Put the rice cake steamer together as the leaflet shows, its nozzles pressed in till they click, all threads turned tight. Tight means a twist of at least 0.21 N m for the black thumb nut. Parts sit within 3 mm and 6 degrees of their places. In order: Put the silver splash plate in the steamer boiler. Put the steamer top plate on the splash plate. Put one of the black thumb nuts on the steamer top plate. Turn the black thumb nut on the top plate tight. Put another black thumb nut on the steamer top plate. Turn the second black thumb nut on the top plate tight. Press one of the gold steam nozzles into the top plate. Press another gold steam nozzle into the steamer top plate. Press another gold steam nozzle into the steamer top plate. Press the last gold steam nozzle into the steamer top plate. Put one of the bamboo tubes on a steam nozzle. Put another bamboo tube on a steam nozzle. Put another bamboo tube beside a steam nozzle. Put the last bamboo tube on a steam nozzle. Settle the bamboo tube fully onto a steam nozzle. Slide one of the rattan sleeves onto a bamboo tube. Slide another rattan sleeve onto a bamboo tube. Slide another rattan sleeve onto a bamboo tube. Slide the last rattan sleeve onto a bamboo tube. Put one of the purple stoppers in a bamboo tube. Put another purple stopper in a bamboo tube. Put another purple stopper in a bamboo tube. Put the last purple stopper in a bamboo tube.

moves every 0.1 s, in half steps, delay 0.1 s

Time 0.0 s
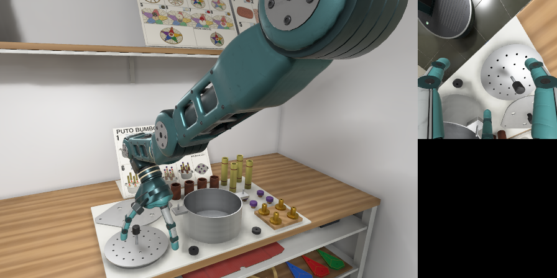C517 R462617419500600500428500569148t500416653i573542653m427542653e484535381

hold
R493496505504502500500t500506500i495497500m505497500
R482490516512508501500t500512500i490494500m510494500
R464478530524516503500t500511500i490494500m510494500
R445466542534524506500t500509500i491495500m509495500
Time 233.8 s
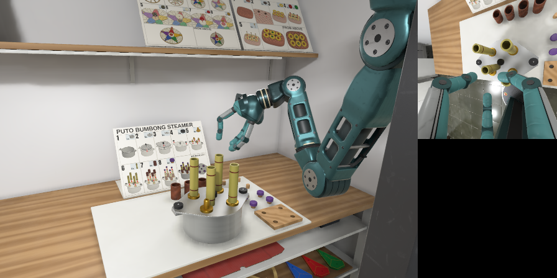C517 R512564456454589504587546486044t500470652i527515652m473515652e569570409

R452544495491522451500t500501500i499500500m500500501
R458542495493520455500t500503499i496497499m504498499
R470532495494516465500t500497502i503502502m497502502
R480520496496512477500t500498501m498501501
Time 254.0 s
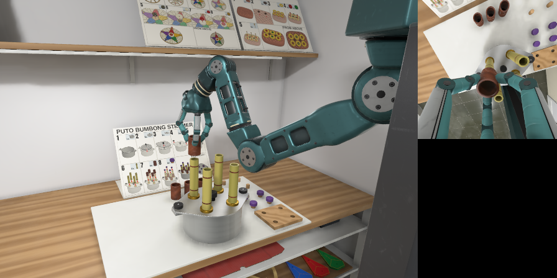C517 R486564466494600505592508462033t500476652i522513652m478513652e532562429

hold
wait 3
R500502500
R500506498
R500514498
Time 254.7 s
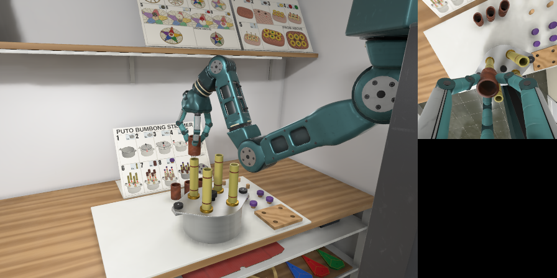C517 R486564466494600505592508462033t500476652i522513652m478513652e532562429

R500518500
R500518500
R502518500
R500520500
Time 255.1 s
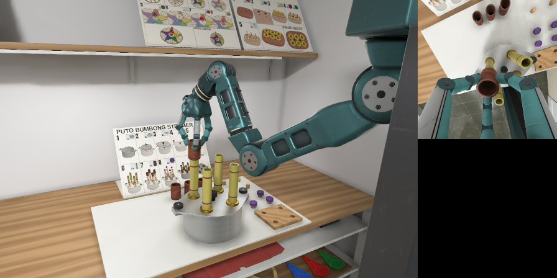C517 R486568466494600505592508462033t500476652i522513652m478513652e533564428

R500526500
R500542500
R500558502
R500576500
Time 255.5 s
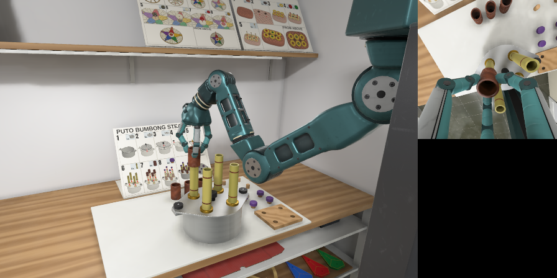C517 R486575466494600505592508463033t500476652i522513652m478513652e535568425

R500586500
R500582500
R500572500
R500556500
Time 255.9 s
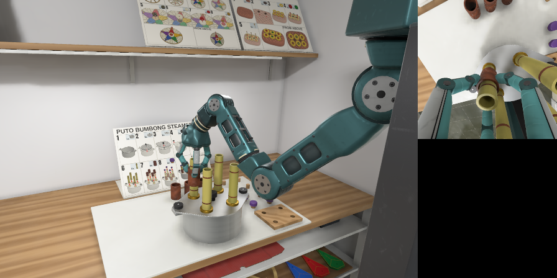C517 R486593466494600505592508462033t500476652i522513652m478513652e540577419

R500540500
R500524500
R500512500
R500506498
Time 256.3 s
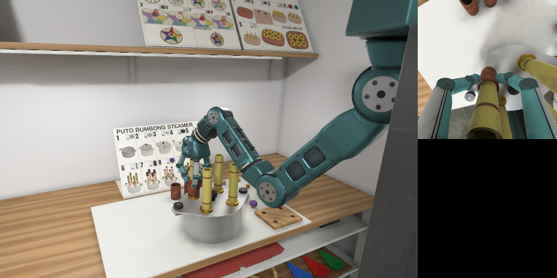C517 R486601466494600505592508462033t500476652i522513652m478513652e543581416

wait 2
Rt500507497i490494496m509495496
Rt500502499i497498499m503498499
Rt500499500i501500500m499500500
Rt500499500
Rt500498500i501501500m498501500
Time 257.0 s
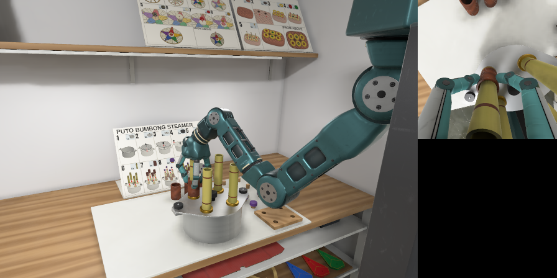C517 R486601466493600505592508462036t500475652i524514652m477513652e544581416

Rt500498500i502501500m498501500
Rt500493500i505503500m495503500
Rt500493500i506503500m495503500
Ri504502500
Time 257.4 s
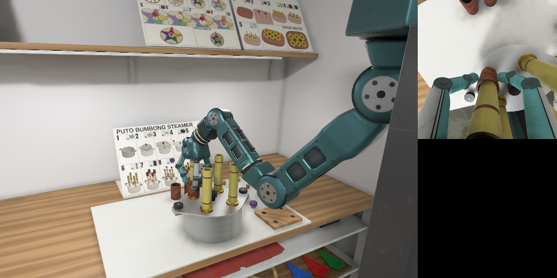C517 R486601466494600505592508462044t500470652i527515652m474515652e544581416

Rt500497501m497502501
hold
hold
R500496500
R500484500
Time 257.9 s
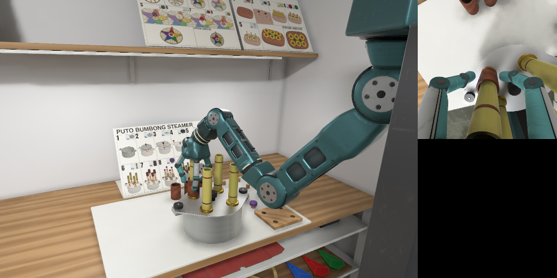C517 R486601466494600505592508462052t500465653i530517652m470517653e544581416

R500466500
R500440500
R500418502
R500408502500500500500
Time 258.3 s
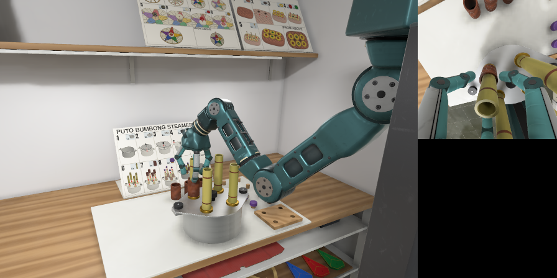C517 R486591466493600505592508462052t500466653i530517652m470517653e541578418

R499406506t500499500i501501501
R497418524500496504500
R493434546501492508500t500498500m499501500
R490452569502488514500i501501500
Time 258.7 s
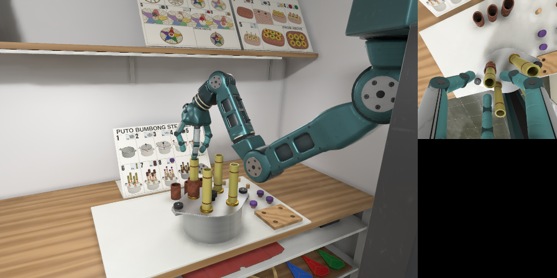C517 R485573470491599506593511464054t500465653i531518653m470517653e536568426

R486466587502484518500t500498500m498501500
R486474595504482519500i501501500
R483474597504482521500i502501500m498501500
R483474597504484521500t500499500
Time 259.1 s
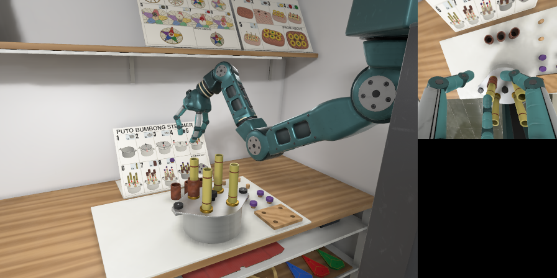C517 R482565488478597506595522476057t500463653i532518653m468518653e538558438

R484474595504484521500t500498500i502501500m498501500
R487478585504486519500
R488480575504488517500
R489484561504490515500
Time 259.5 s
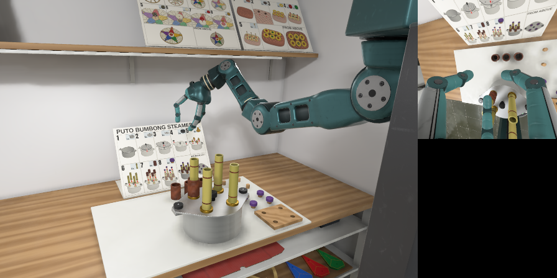C517 R478560508465594504593535487061t500461653i533519653m466519653e542542449

R491488547503492510500
R495494532503494508500
R496496514
R500500504
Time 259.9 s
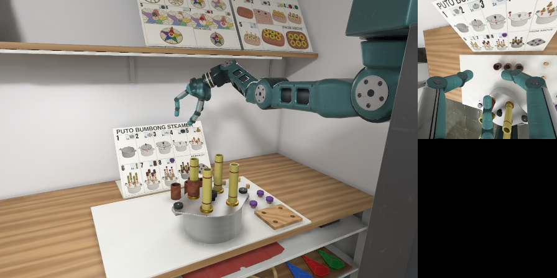C517 R477557517458591503590542493061t500461653i534519653m466520653e544524454

hold
hold
hold
hold
R500504500
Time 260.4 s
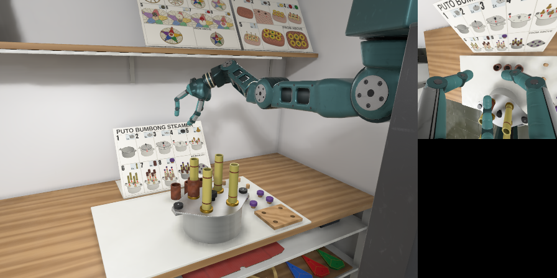C517 R477557517458591504590542494061t500461653i534519653m466520653e544524454

R500512500e500508500
R500522500e500520500
R500532500e500532500
R500540500e500538500
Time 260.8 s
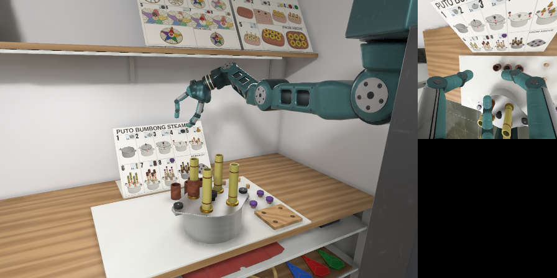C517 R477560517458591504590542494061t500461653i534519653m466520653e544526454

R500542500e500538500
R500536500e500534500
R500530500e500530500
R500528500e500530500
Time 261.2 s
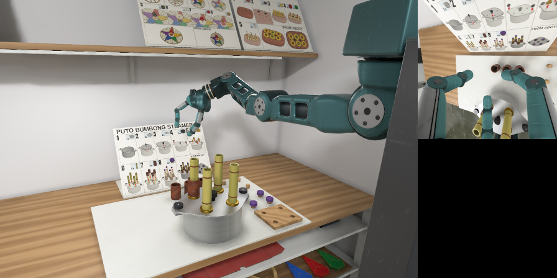C517 R476569517458591504590542494061t500461653i534519653m466520653e544534454

R500534500e500534500
R500536500e500536500
R500534500e500536500
R500534500e500536500
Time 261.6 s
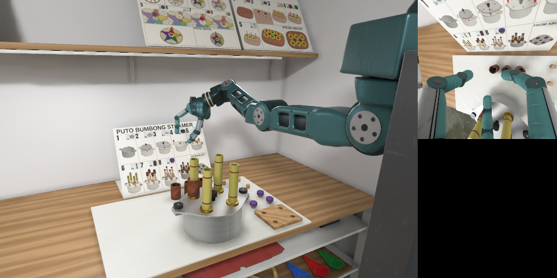C517 R476576517458591504590542494061t500461653i534519653m466520653e544542454

R500534500e500536500
R500538500e500538500
R500540500e500540500
R500542500e500542500
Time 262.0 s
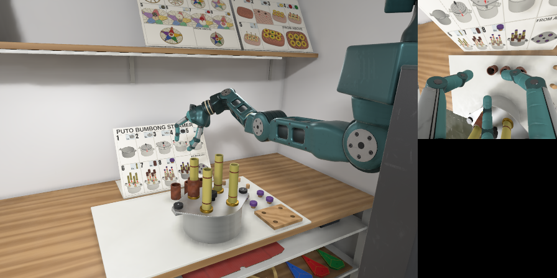C517 R476584517458591504590542494061t500461653i534519653m466520653e544550454

R500542500e500542500
R502540500e500540500
R502536500e500536500
R500534500e500534500
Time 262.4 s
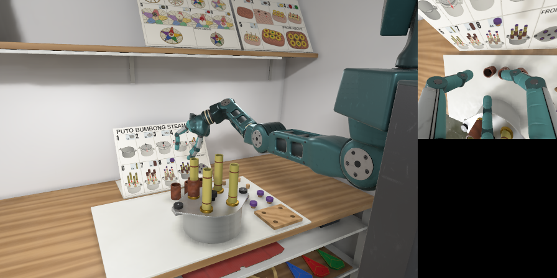C517 R476593517458591504590542494061t500461653i534519653m466520653e544559454

R500536498e498536502
R500532498e498534502
R500530500e498530502
R500534500e498534502
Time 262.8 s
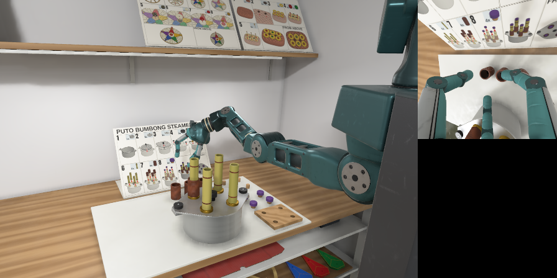C517 R477601517458591504590542494061t500461653i534519653m466520653e544567454

R500538500e500538500
R500534500e500534500
R500528500e500530502
R500534500e500534500
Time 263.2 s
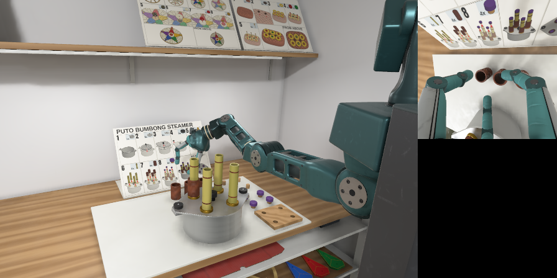C517 R476608517458591504590542494061t500461653i534519653m466520653e544574454

R500536500e500534500
R500530500e500532500
R500522500e500528502
R500514500e500518502
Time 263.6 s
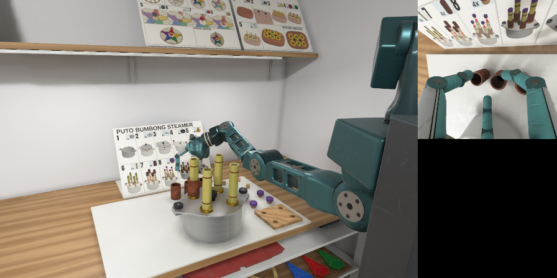C517 R476615517458591504590542494061t500461653i534519653m466520653e544581454

hold
hold
hold
hold
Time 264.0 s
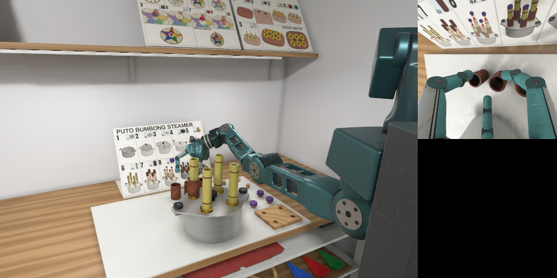C517 R476617517458591504590542494061t500461653i534519653m466520653e544583454

hold
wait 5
R500506500
R500516498
R500526498498500500500
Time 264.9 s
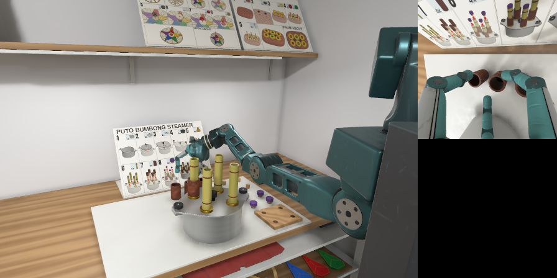C517 R476618517458591504590542494061t500461653i534519653m466520653e544584454

R500532500
R500528500
R502522500
hold
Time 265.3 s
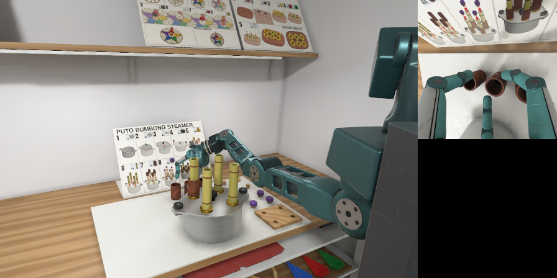C517 R476624517458591503590542493061t500461653i534519653m466520653e544586454

R500502500
Rt500504500i497498500m503498500
R500500500t500509500i495497500m505497500
Rt500506500
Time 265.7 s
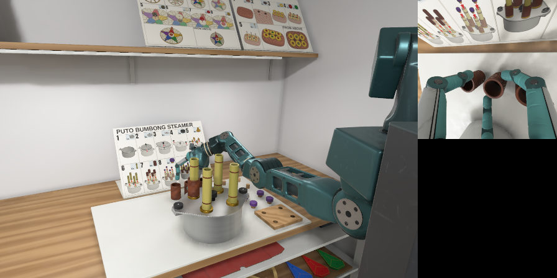C517 R476625517458591503590542493058t500463653i532519653m467519653e544587454

Rt500506500i495497500m505497500
Rt500504500i495497500m505497500
Rt500504499i496498499m504498499
Rt500510496i488493495m512493495
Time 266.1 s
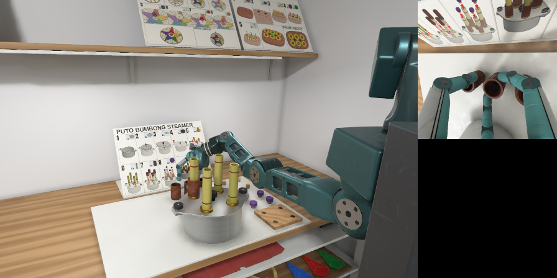C517 R477625517458591503590542493045t500471653i527516653m473516653e544587454

Rt500501500i498499500m503498500
R500496500t500498501i498499500m502499500
R502482496m502499500
R505464492m503498499
